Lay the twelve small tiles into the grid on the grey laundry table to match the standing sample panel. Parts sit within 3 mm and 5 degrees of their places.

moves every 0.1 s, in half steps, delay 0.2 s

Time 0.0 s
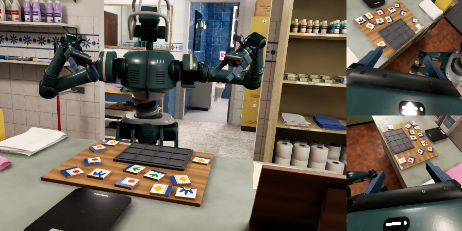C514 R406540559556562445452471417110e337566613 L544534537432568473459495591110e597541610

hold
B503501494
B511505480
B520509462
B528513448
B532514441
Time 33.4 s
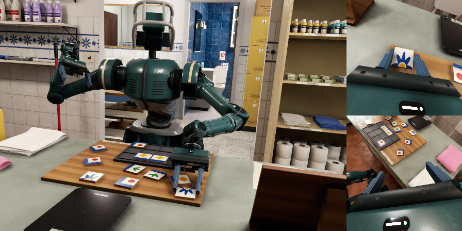C514 R395550557540562433432471432110e342576626 L512604429487557418401500515054e565574533

L494464515500508500500
L487482529500518500500
L479492542500528498500
L474492549500534498500
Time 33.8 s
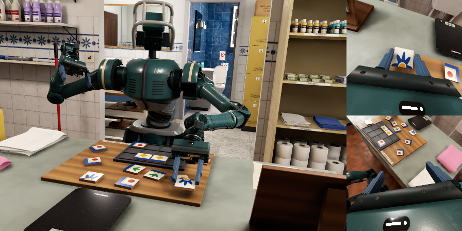C514 R395550557540562433432471432110e342576626 L511597431484557419402500519054e566572533

L472492553500536498500
L471492555500536498500
L471492555500536498500
L473494555500538498500
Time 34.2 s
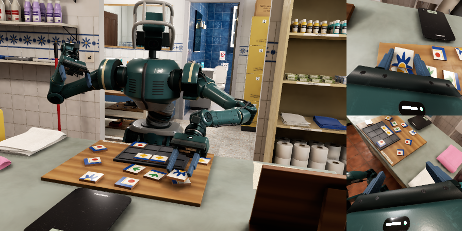C514 R395550557540562433432471432110e342576626 L505596442466557425410501543054e574569538

L473494555500538498500e526474517
L471494555500536498500e520480514
L471494555500536498500e515488512
L471498555500538496500e513492512
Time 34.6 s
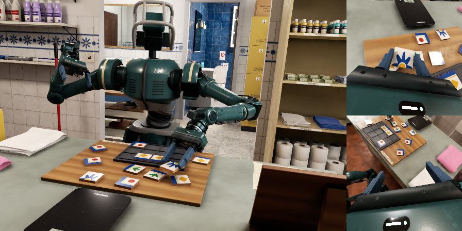C514 R395550557540562433432471432110e342576626 L499594454447558438425503566054e580565542

L473500555498538496500
L471500555498536498500
L471502555498536498500
L473502555498536498500
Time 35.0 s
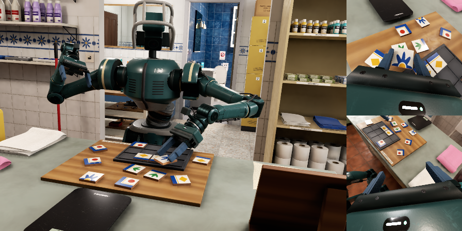C514 R395550557540562433432471432110e342576626 L493594466434559454446505584054e583563545

L473504557500536498500
L473504555498536498500
L473504555498538498500
L473506557498538498500
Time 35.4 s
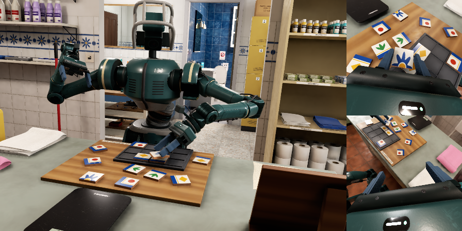C514 R395550557540562433432471432110e342576626 L487594480424559475473506596054e583564546

L473506557498536500500
L473506555498536500500
L473506555498536498500
L474508553498536498500
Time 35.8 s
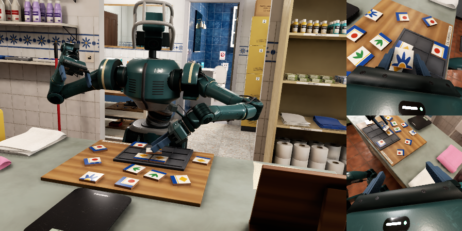C514 R395550557540562433432471432110e342576626 L482595491420560493497508600054e582566545

L481506542500528498500
L489504529500518500500
L494502513
L498500504500502500500
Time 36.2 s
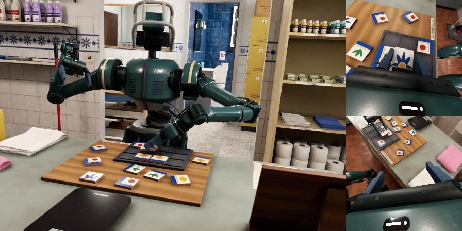C514 R395550557540562433432471432110e342576626 L477597501421561511520508598054e579568542

hold
hold
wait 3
L500510502
L500518502502502500500
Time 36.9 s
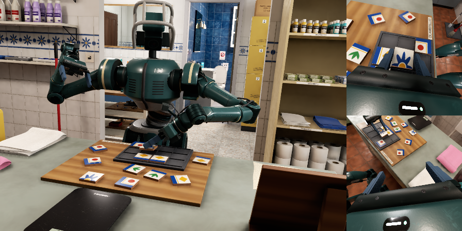C514 R395550557540562433432471432110e342576626 L477597502421561512522509597054e579569542

L500518502
L500510500
L500506502
L497502506
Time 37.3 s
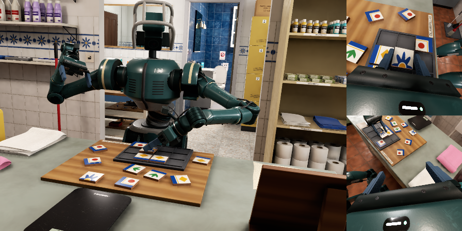C514 R395550557540562433432471432110e342576626 L477600502422560514523508597054e578570542

L498502504
L500502502500500500510
L500502502500500500508
hold
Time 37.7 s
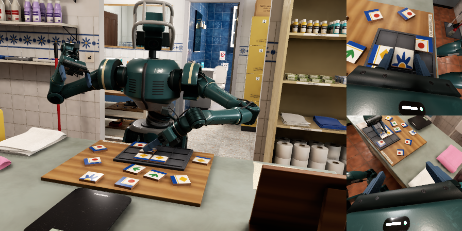C514 R395550557540562433432471432110e342576626 L477600503421560513523508597054e578570542

hold
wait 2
L500486498500500500504
L496476498500498500500
L479478488502492500500
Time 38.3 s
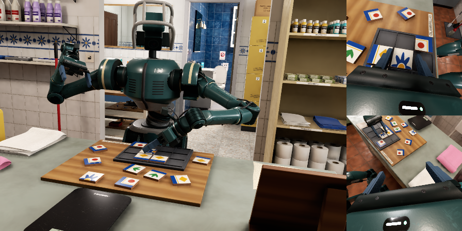C514 R395550557540562433432471432110e342576626 L477601503421560513523508597062e578570543

L459486475502484500500
L438490465502476500500e464498466
L424490457504470500500
L419492454504468502500
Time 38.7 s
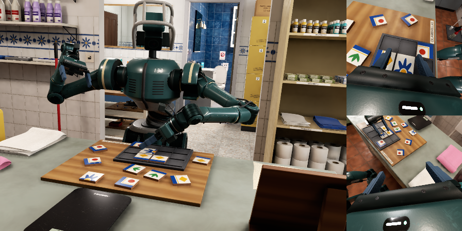C514 R395550557540562433432471432110e342576626 L472597500421560509517507598066e576569540

L419498452504466502500
L419504452504466502500
L419506452504466502500
L419510452504466502500
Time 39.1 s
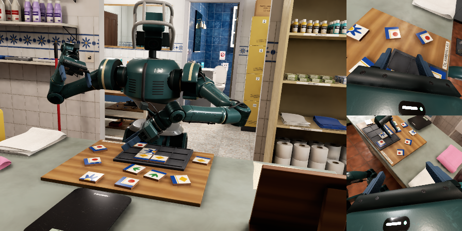C514 R395550557540562433432471432110e342576626 L453595489420560490491504599066e561570529

L423514455504468502500
L440514465502474502500
L463510475500482502500
L483506488
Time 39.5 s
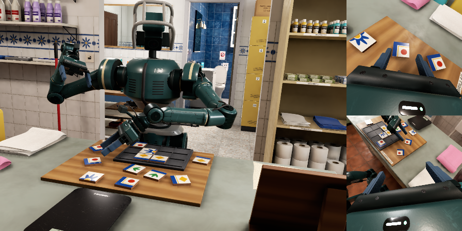C514 R395550557540562433432471432110e342575626 L436598480424559474468500595066e546572523

hold
L500502500
hold
hold
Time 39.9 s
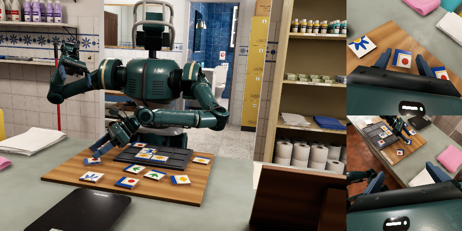C514 R395550557540562433432471432110e342576626 L432599478425559470463500593066e543572523

hold
L496510498502500500500
L492520497502500498500
L492524497502500498500
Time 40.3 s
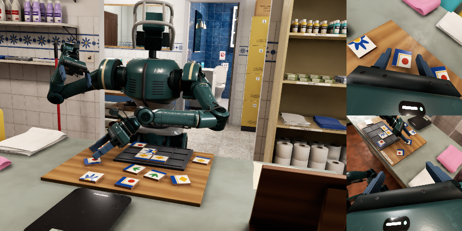C514 R395550557540562433432471432110e342576626 L432599478425559470463500593066e543572523

L496518498
L500514498
L500508500
hold
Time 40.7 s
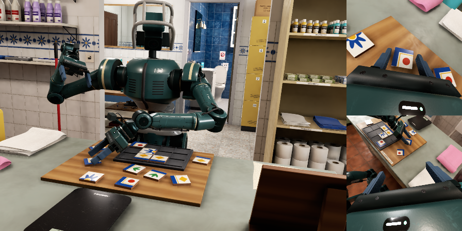C514 R395550557540562433432471432110e342576626 L431603477425560470463499593066e541574523

hold
L500500500500500500481
hold
hold
hold
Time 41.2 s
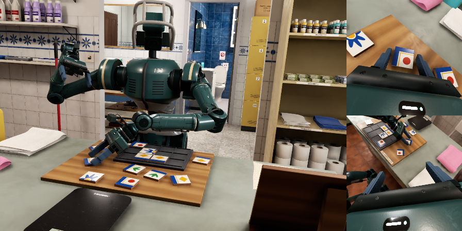C514 R395550557540562433432471432110e342576626 L431604477425559470463499593062e541574523

L500496500
L500476500
L504456500500498500504
L524462501500490500500
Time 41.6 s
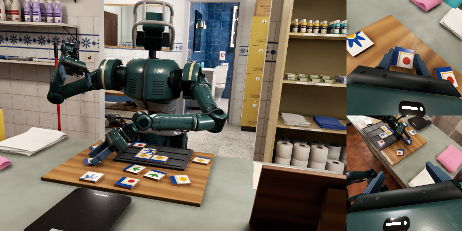C514 R395550557540562433432471432110e342576626 L431604477425560470463499593054e541574523

L548480502502482500500
L572488502504472500500
L586486504504466500500e566498524
L592488505504464500500e567492526
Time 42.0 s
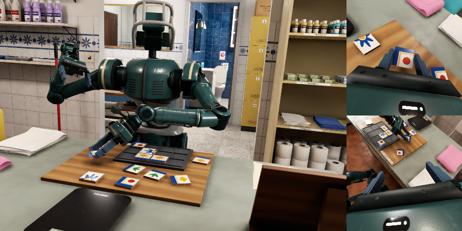C514 R395550557540562433432471432110e342576626 L436597477428560465456499590054e546572523

L594490503504464500500
L594494503504464500500
L594498503504464500500
L596500503504462500500
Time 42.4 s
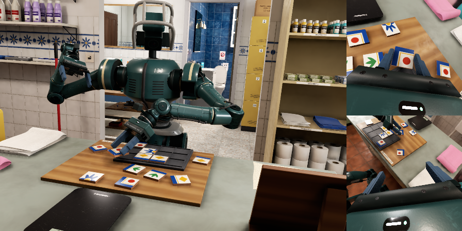C514 R395550557540562433432471432110e342576626 L456594478439561449434496575054e560571529

L596504503504462500500
L594506505504464500500
L594508505504464502500
L594510503504464502500e546482540
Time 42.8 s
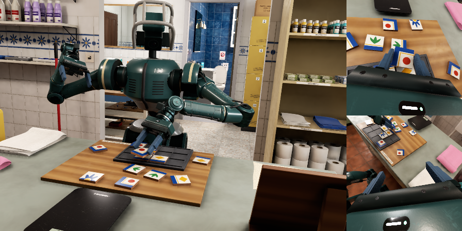C514 R395550557540562433432471432110e342576626 L477594479455562436416494554054e572571537

L592512503502464500500e542480537
L572510504502472500500
L546506503502482500500
L522502501
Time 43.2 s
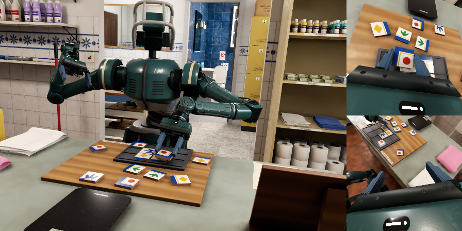C514 R395550557540562433432471432110e342576626 L497596479472563427405492529054e582568546

L506500499500496500500
L500500500
hold
hold
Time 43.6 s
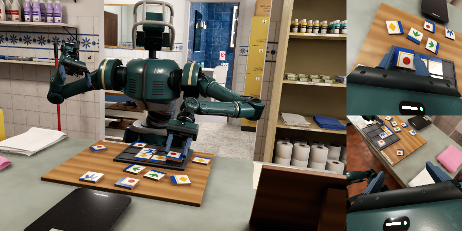C514 R395550557540562433432471432110e342576626 L504597480479563426403492521054e585567549

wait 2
L500508500500502502500
L502516500
L502516500
L500512500
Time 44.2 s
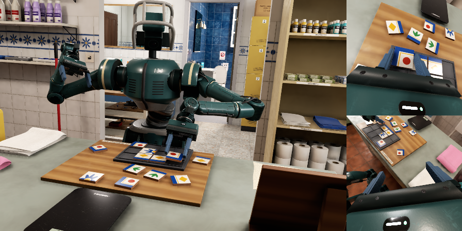C514 R395550557540562433432471432110e342576626 L503598480478563426403491521054e585567549

L502506498
L502502496
L502502496
L500502498500500500510
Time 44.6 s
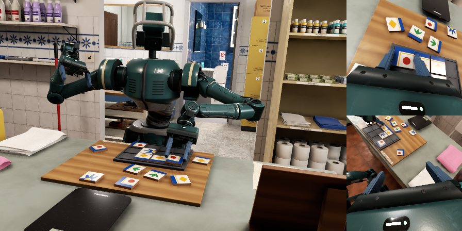C514 R395550557540562433432471432110e342576626 L504600480477563426403491522054e585568550

L500502500500500500508
hold
hold
L500500500
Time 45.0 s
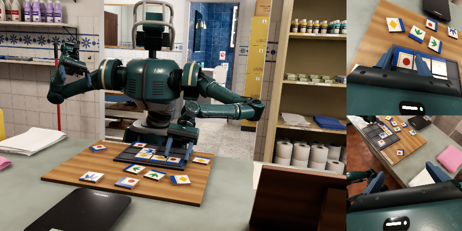C514 R395550557540562433432471432110e342576626 L504601479478563426403491522062e585568550

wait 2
L500488500500500500504
L498476498
L488474482498506498500
L476482465496512496500
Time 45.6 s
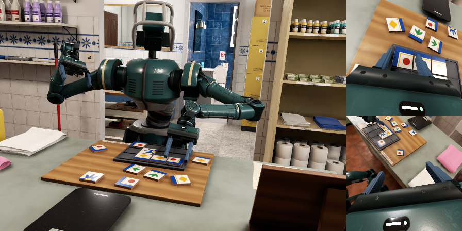C514 R395550557540562433432471432110e342576626 L504600479477563426403491522064e585567550

L464490447495516495500
L455494438493520495500
L451504434493522493500e460508461
L453514434493522493500e460508463
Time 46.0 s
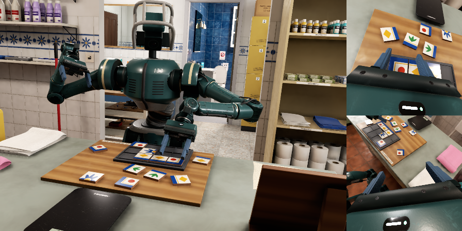C514 R395550557540562433432471432110e342576626 L499596472473562426405494529066e582568545

L464516449493516495500e469508474
L478514467494510497500
L490508485
hold
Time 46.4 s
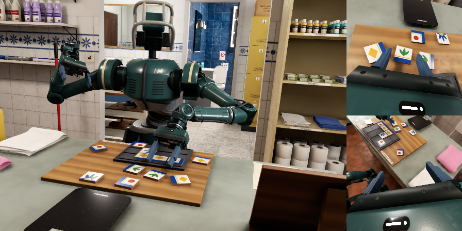C514 R395550557540562433432471432110e342576626 L490598459465560428410500543066e573570538

hold
hold
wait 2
L498510496500502502500
L497520492502502502500
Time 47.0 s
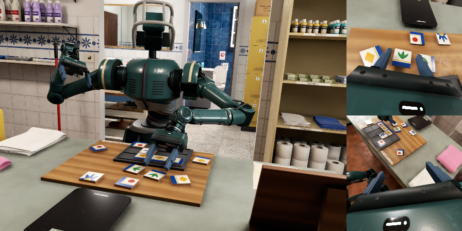C514 R395550557540562433432471432110e342576626 L488599457464559428411500545066e572571537

L497522492
L498518496
L500512500
L500508500500500502500
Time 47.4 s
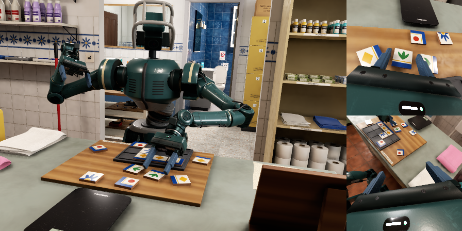C514 R395550557540562433432471432110e342576626 L488603456463559428411499545066e571572537

hold
hold
L500500500500500500481
hold
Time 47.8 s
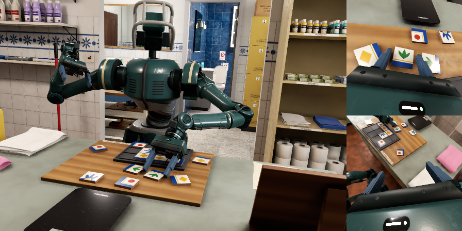C514 R395550557540562433432471432110e342576626 L488604456462559428411498546066e571573537

hold
hold
hold
hold
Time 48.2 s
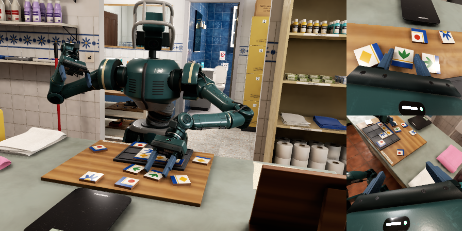C514 R395550557540562433432471432110e342576626 L488604456462559428411498546054e571573537

L500496500
L500476500500500500504
L502456502500502500500
L505462511500510498500
L510482519500518498500
